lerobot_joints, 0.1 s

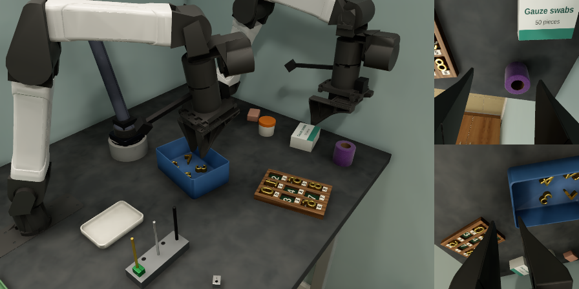R joints 51 17 79 74 82 -30, 281 -29 944, 0 21 -98, -99 14 3, 27. L joints 1 21 77 79 90 -1, 397 297 929, 6 0 -100, 4 100 0, 75. Camera 695 -467 1358, -53 64 -55, 77 64 0
{"right_j1.pos": 50.7, "right_j2.pos": 16.7, "right_j3.pos": 79.3, "right_j4.pos": 74.4, "right_j5.pos": 82.2, "right_j6.pos": -30.4, "right_grip.pos": 36, "left_j1.pos": 0.7, "left_j2.pos": 21.2, "left_j3.pos": 77.0, "left_j4.pos": 78.5, "left_j5.pos": 89.9, "left_j6.pos": -1.3, "left_grip.pos": 100}

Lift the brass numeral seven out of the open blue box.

{"right_j1.pos": 55.7, "right_j2.pos": 15.3, "right_j3.pos": 83.0, "right_j4.pos": 70.8, "right_j5.pos": 81.5, "right_j6.pos": -33.4, "right_grip.pos": 31, "left_j1.pos": 0.7, "left_j2.pos": 21.2, "left_j3.pos": 77.0, "left_j4.pos": 78.5, "left_j5.pos": 89.9, "left_j6.pos": -1.3, "left_grip.pos": 100}
